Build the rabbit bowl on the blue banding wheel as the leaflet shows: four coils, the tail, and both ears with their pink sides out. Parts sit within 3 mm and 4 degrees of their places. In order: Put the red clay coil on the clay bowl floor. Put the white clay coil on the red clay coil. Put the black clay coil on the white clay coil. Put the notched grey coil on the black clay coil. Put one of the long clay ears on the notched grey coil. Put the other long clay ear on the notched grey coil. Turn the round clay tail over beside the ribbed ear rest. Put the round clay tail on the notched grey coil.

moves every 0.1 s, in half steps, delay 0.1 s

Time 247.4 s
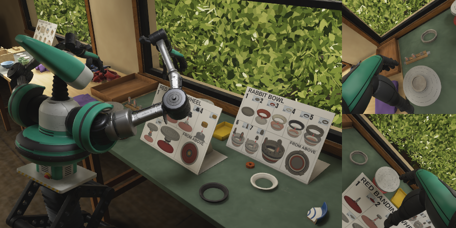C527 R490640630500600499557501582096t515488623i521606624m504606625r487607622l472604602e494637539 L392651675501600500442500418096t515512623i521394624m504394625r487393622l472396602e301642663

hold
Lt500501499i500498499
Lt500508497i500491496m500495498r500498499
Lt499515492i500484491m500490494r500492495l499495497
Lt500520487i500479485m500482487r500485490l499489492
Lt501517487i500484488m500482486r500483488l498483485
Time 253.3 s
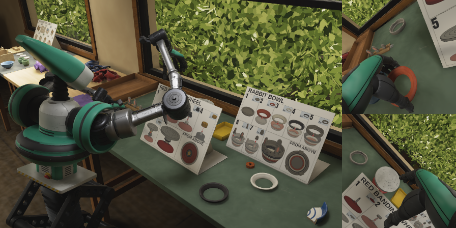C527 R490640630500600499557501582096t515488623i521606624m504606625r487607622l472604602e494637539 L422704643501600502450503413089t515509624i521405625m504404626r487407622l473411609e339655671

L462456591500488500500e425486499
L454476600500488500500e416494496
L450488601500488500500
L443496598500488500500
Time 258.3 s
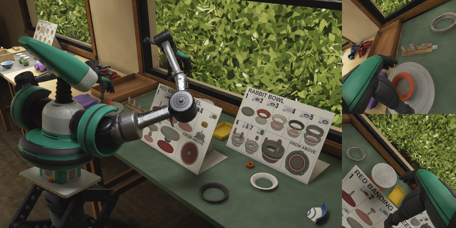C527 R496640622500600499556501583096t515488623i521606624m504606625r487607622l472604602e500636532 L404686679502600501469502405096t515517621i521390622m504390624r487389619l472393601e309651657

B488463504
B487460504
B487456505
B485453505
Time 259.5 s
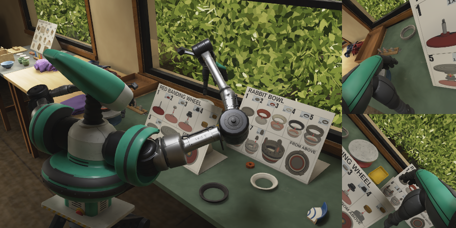C527 R532640579500600499553501585096t515488623i521606624m504606625r487607622l472604602e538636491 L437686632501600502473502404096t515517621i521390622m504390624r487389619l472393601e342651608

B480437506
B481437507
B481438507
B481438507
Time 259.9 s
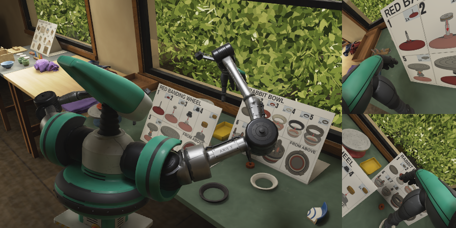C527 R547640561500600499551501586096t515488623i521606624m504606625r487607622l472604602e555636473 L452686612501600502475502403096t515517621i521390622m504390624r487389619l472393601e357651587

B481439506
B481440506
B482442506
B482443506
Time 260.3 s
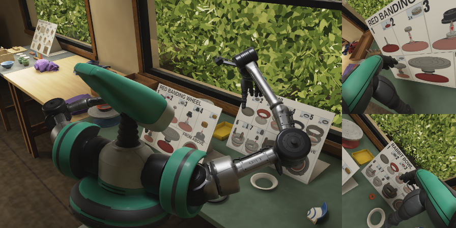C527 R563640544500600499550501587096t515488623i521606624m504606625r487607622l472604602e572636457 L466686594501600502477502403096t515517621i521390622m504390624r487389619l472393601e372651567

B483445505
B483447505
B485450505
B485453505
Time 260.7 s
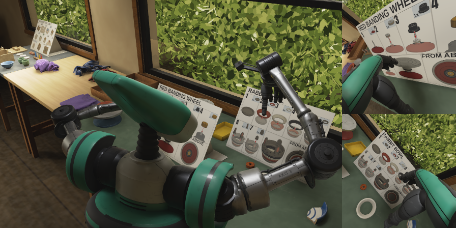C527 R577640529500600499548501588096t515488623i521606624m504606625r487607622l472604602e588636442 L480686577501600502478502402096t515517621i521390622m504390624r487389619l472393601e386651548

B487457505
B487460505
B489463504
B489467503
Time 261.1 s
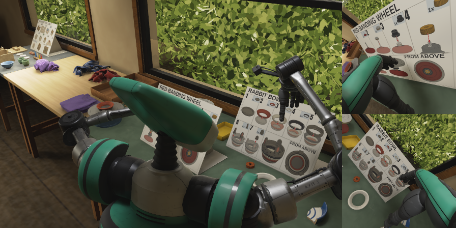C527 R588640518500600499547501588096t515488623i521606624m504606625r487607622l472604602e601636430 L490686565501600502480502402096t515517621i521390622m504390624r487389619l472393601e398651534

B491471503
B492475503
B494479502
B495484501
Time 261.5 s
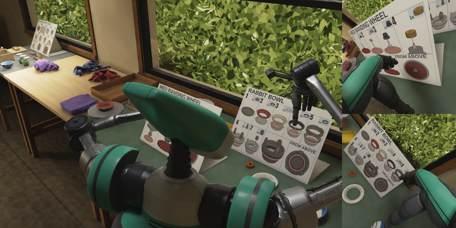C527 R596640510500600499546501589096t515488623i521606624m504606625r487607622l472604602e609636422 L497686556501600502480502402096t515517621i521390622m504390624r487389619l472393601e406651524

B496488501
B497492501
hold
hold
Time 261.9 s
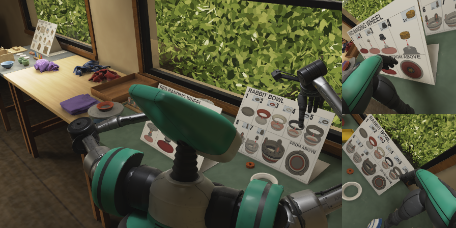C527 R599640507500600499546501589096t515488623i521606624m504606625r487607622l472604602e613636418 L500686553501600502481502402096t515517621i521390622m504390624r487389619l472393601e409651520

hold
hold
hold
hold
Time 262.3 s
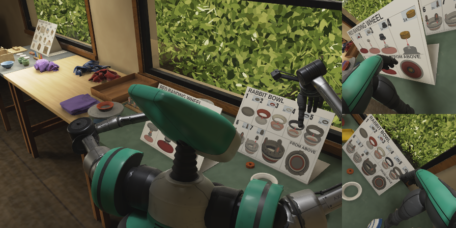C527 R598640508500600499546501589096t515488623i521606624m504606625r487607622l472604602e613636418 L500686553501600502481502402096t515517621i521390622m504390624r487389619l472393601e409651520

Rt500499500i500502500
Rt500493497i500508496m500504498r500502499
Rt500485492i500515492m500512493r500509495l500505497
Rt501480487i500520486m500518488r500513492l499509494
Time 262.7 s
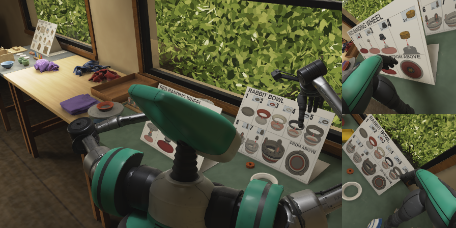C527 R599640507500600499546501589096t515484622i521609623m504609624r487608621l472605602e613636418 L500686553501600502481502402096t515517621i521390622m504390624r487389619l472393601e409651520

Rt500483487i500519485m500518487r500520486l498516486
Rt499490491m500512490r500514489l498516485
Rt499495494m500506494r500509492
Rr500504496
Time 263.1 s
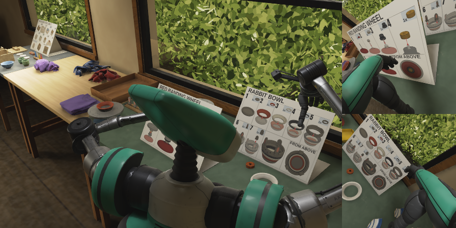C527 R599640507500600499546501589096t515464608i521629608m504629610r487628607l470621588e613636418 L500686553501600502481502402096t515517621i521390622m504390624r487389619l472393601e409651520

Rm500501499l499503497
R492518509500496500500t500506506i500494506m500494506r500494506l502494507
R477554526500488500500t500512510i500488510m500489510r500488510l502490511
R464584543500480500500i500487510m500488510r500488510l502495505
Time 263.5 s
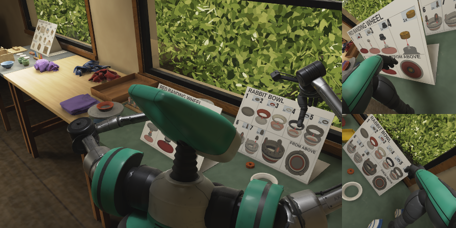C527 R598642509500600499545501589096t515467609i521627611m504627612r487627608l471620589e613637418 L500686553501600502481502402096t515517621i521390622m504390624r487389619l472393601e409651520

R459594548502476498500t500508506i500492505m500494504r500494504l501496504
R459592548502478498500t500503503m500499500r500497502
R458592545502478500500t500505502i500493503m500497500
R458592543502478500500t500496496i500500501m500498501
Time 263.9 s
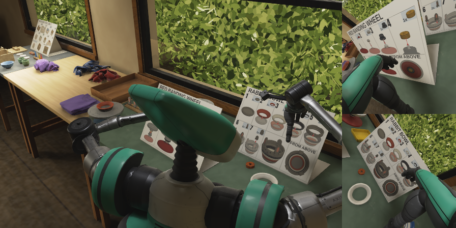C527 R590661518501600500531500595096t515477618i521616618m504618618r487618615l472615595e614643421 L500686553501600502481502402096t515517621i521390622m504390624r487389619l472393601e409651520

R461594540502478500500t500499499i500501500
R461596536502478500500t500504502i500499500
R464600532502478500500t501516506i500491502m500496501
R469602527504478501500t501500500i500502499m500500501e498534510
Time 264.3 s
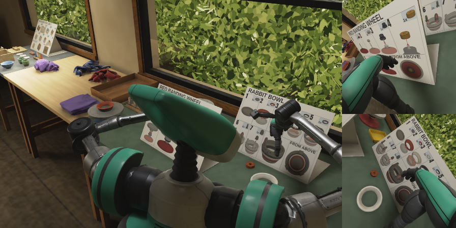C527 R581680526500600500515500599096t515480618i521613619m504616619r487617616l472614595e614650426 L500686553501600502481502402096t515517621i521390622m504390624r487389619l472393601e409651520

R474606522504478501500t500495498i500505498m500501500
R481606517502478500500
R488610512502478500500
R495586507502482500500
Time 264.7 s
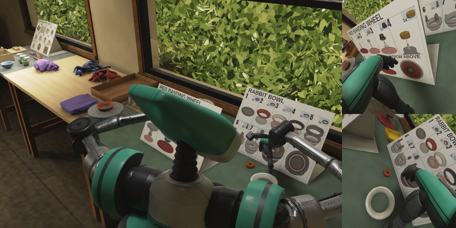C527 R576701530500600502500498600096t515478618i521616618m504616619r487617616l472614595e613658427 L500686553501600502481502402096t515517621i521390622m504390624r487389619l472393601e409651520

R498546502
R500510500
hold
hold
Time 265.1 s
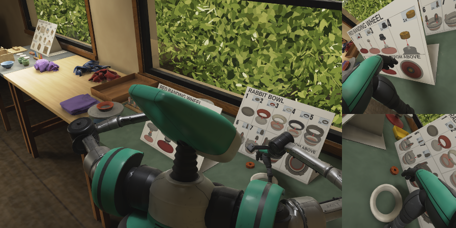C527 R576710531499600502494498600096t515478617i521616618m504616619r487617616l472614595e613663427 L500686553501600502481502402096t515517621i521390622m504390624r487389619l472393601e409651520

R498526500
R496550499
R496560499
R498548500
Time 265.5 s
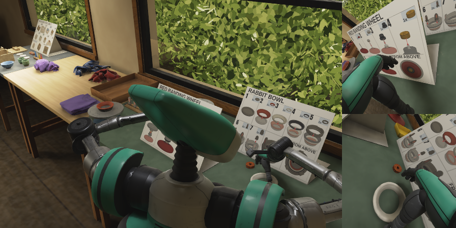C527 R575716530499600502494498600096t515478617i521616618m504616619r487617616l472614595e613664427 L500686553501600502481502402096t515517621i521390622m504390624r487389619l472393601e409651520

R498540500
R498532500
R498520500
hold
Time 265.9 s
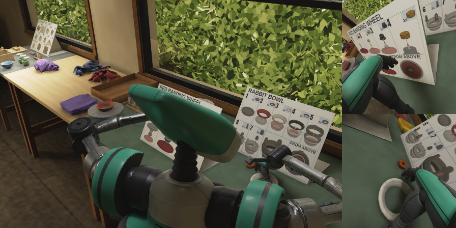C527 R575724530499600502494498600096t515478617i521616618m504616619r487617616l472614595e612668428 L500686553501600502481502402096t515517621i521390622m504390624r487389619l472393601e409651520

hold
Rt500502502i500497502m500498502r500497502l500497502
Rt500508505i500492505m500492505r500491505l500492506
Rt500511506i500488507m500488506r500487505l500490507
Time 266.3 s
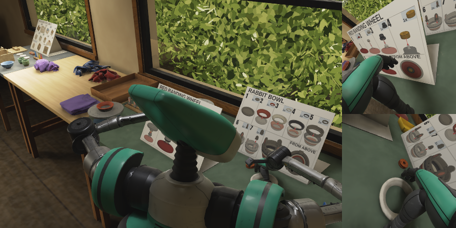C527 R575724530499600502494498600096t515479618i521615619m504615620r487615617l472612597e612668428 L500686553501600502481502402096t515517621i521390622m504390624r487389619l472393601e409651520

Rt500512505i500488505m500487504r500487504l500490507
Rt500504502i500489503m500489502r500490501l500496503
Rt500509502i500498500m500502499r500499500
Rt500519505i500497501m500503499r500503500
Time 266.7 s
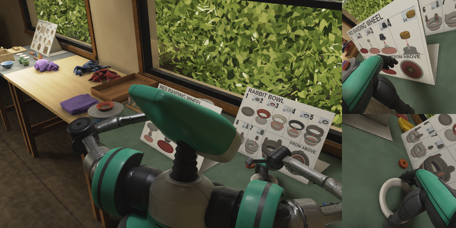C527 R575724530499600502494498600096t515484622i521604624m504603625r487601621l472602604e612668428 L500686553501600502481502402096t515517621i521390622m504390624r487389619l472393601e409651520

Rt500526506i500495502m500501500
R500494500t500521504i499490503m500496501r500497501
R500478500t500520504i499484505m500490502r501494502l500498501
R500460500i499483505
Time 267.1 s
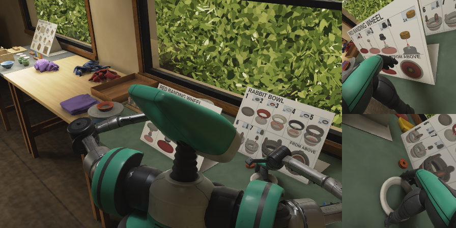C527 R575724530499600502494498600096t515491624i521609623m504608624r487605621l472602603e612668428 L500686553501600502481502402096t515517621i521390622m504390624r487389619l472393601e409651520

R500462500l500498501
Rt499522504i499487504m501494501r500498500
R500496498
hold
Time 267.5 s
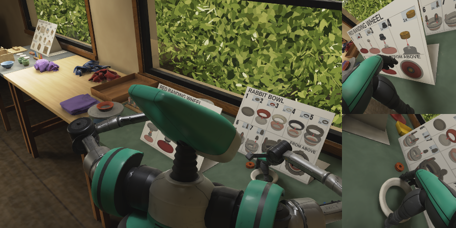C527 R575718530499600503494497600096t515488623i521607624m504605625r487603622l472600604e613666427 L500686553501600502481502402096t515517621i521390622m504390624r487389619l472393601e409651520

Rr501497501
L511504482500506500500t500505497i500495497m500494496r500495497l500496497
L533514449500518500500t500509495i500490493m500489493r501492495l500492493
L552520422500526500500t499509495r500492494
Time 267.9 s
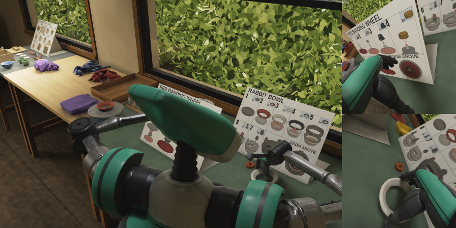C527 R575718530499600502494498600096t515488623i521607624m504605625r488604622l472600604e613666427 L501686551501600502478502402096t515519619i521387621m504387621r487386618l472392600e410651520

L558522411500530500500r500494496
L560526413500530502500t499502498r500497498e541502519
L561530417500530502500t501501499e549502521
L562534421500530500500e555504520
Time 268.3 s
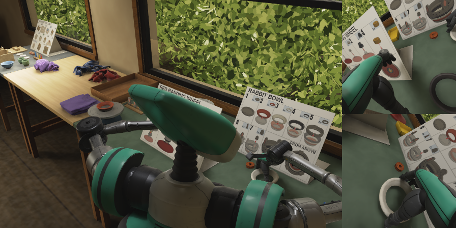C527 R575718530499600502494498600096t515488623i521607624m504605625r488603622l472600604e613666427 L513691534501600502459502409096t514526615i521380615m504379617r487379613l473388597e416653523

L560546425500530500500
L554562436500530500500l499496497
L541580452500530500500
L524572470500524500500l499496497
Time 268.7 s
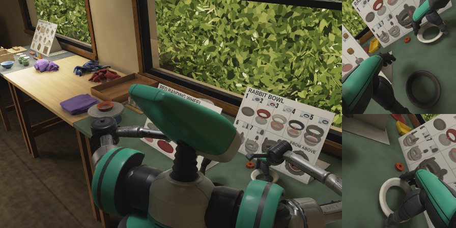C527 R575718530499600502494498600096t515488623i521607624m504605625r488603622l472600604e613666427 L525702520501600502441502419096t515527615i521380615m504379617r488379613l472386595e427655527

L508540487l499497498
Ll500498498
Ll500499499
hold
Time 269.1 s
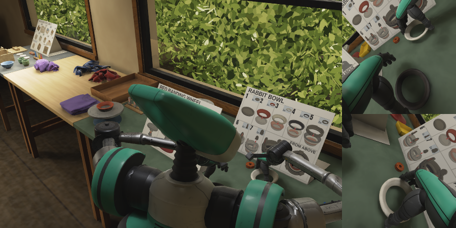C527 R575718530499600502494498600096t515488623i521607624m504605625r488603622l472600604e613666427 L527709517501600502435502424096t515527615i521380615m504379617r488379613l472383592e429660527

L500504500
L503526496
L505548493
L503556492e508520499
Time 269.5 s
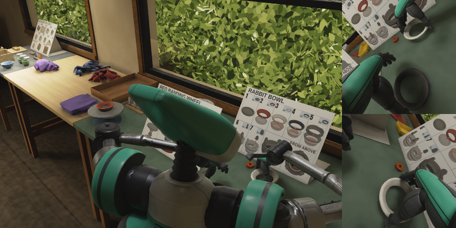C527 R575718530499600502494498600096t515488623i521607624m504605625r488603622l472600604e613666427 L527712517501600501435502424096t515527615i521380615m504379617r488379613l472383592e429661527

L501548496
L500538498
L500534498
L500520500
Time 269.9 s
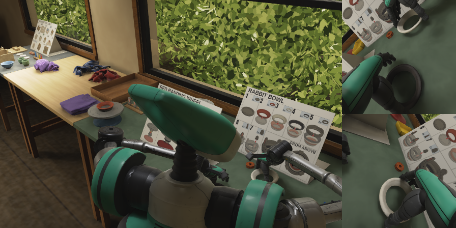C527 R575718530499600502494498600096t515488623i521607624m504605625r488603622l472600604e613666427 L528722516501600501435502424096t515527615i521380615m504379617r488379613l472383592e430665527

hold
hold
Lt500497502i500503502m500504502r500503502l500502502
Lt500491505i500508506m500509506r500509506l500508506
Lt500488507i500512508m500513508r500512508l500511509
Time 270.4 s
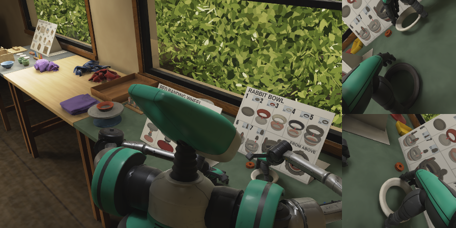C527 R575718530499600502494498600096t515488623i521607624m504605625r488603622l472600604e613666427 L528723516501600501435502424096t515526615i521381616m504380617r488380613l472383592e430666527

Li500513507m500512506r500512506l500511508
Lt500497502i500509504m500506503r500506503l500505504
Lt500498499i499509503m500506501r500507501l500505503
Lt500489502i499511504m500507501r500509500l501507504
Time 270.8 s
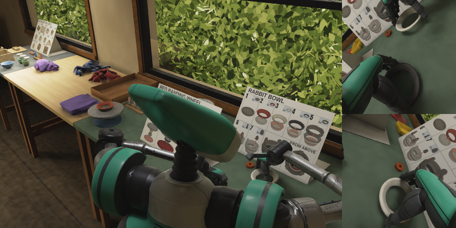C527 R575718530499600502494498600096t515488623i521607624m504605625r488603622l472600604e613666427 L528723516501600501435502424096t515519620i521391623m504391625r488393621l472395602e430666527

Lt500481504i499513504m500508501r500508500
L498496500t500479505r500503501
L500468500t498482504i500513504r501505501
L500432500t497483504
